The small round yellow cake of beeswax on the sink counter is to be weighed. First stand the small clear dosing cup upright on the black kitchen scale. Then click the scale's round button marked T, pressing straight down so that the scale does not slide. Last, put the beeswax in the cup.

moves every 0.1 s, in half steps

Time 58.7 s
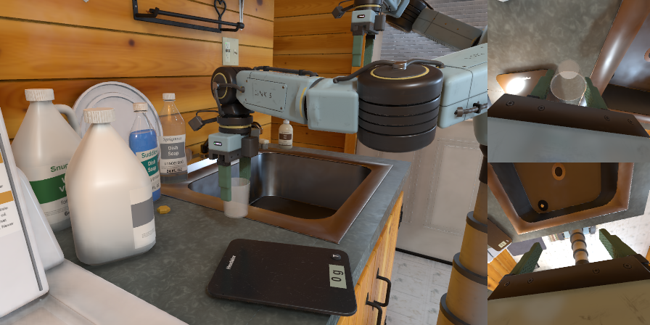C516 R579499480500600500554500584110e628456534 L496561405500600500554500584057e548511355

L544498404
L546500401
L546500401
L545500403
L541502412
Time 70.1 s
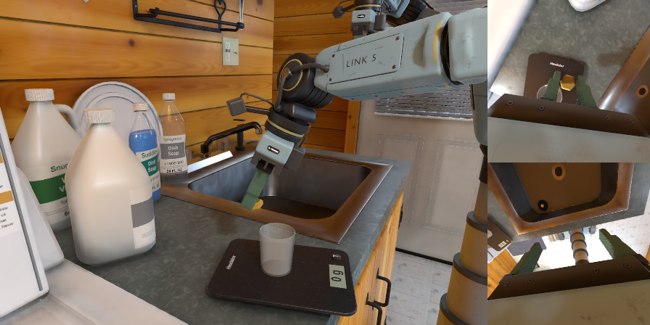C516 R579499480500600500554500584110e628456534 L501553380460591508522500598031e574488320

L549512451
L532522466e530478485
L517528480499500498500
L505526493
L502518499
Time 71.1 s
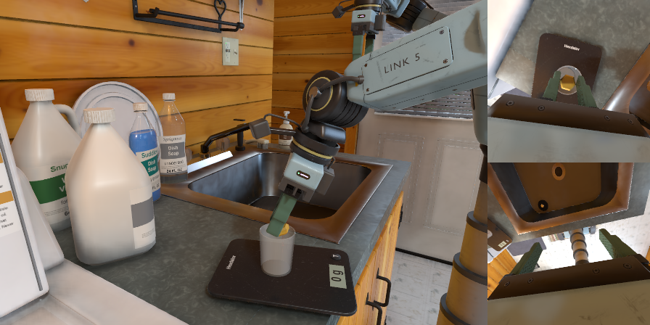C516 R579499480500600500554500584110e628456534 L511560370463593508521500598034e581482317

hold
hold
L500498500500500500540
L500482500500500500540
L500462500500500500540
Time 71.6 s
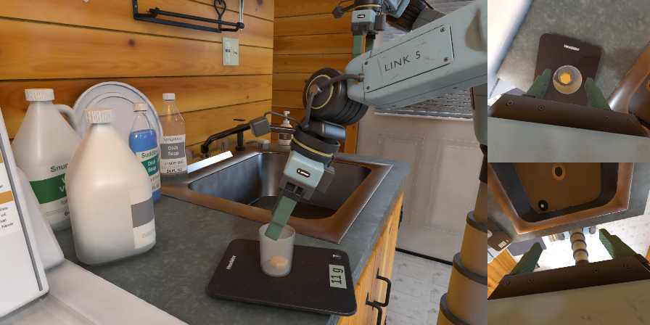C516 R579499480500600500554500584110e628456534 L511558370463593508521500598073e581482316

L505438497500500500538
L513422498
L521422496
L524436495
L522454496
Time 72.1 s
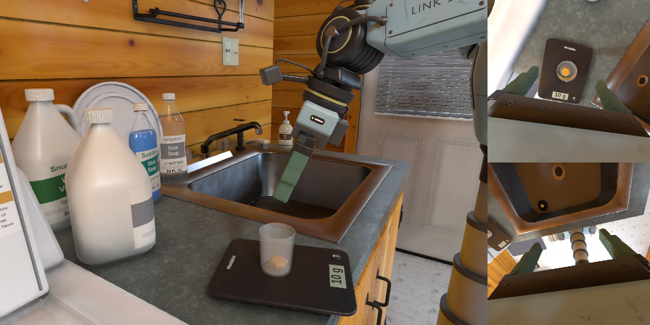C516 R579499480500600500554500584110e628456534 L515540369463593508521500598110e588475314

L516472496
L508486498
L502496499
hold
hold
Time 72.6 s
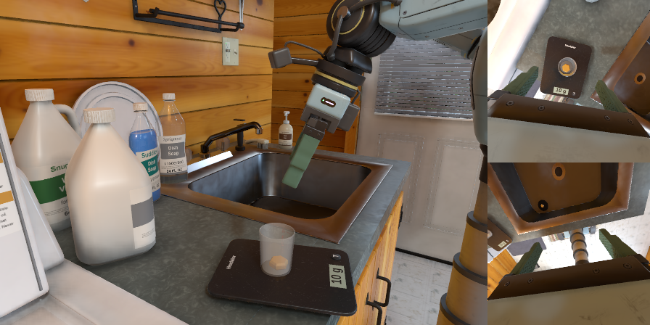C516 R579499480500600500554500584110e628456534 L517536368463593508521500598110e591473313

hold
hold
hold
hold
hold
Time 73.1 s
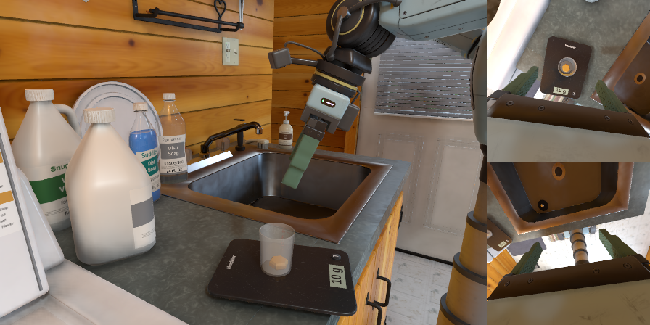C516 R579499480500600500554500584110e628456534 L517536368463593508521500598110e591473313

done
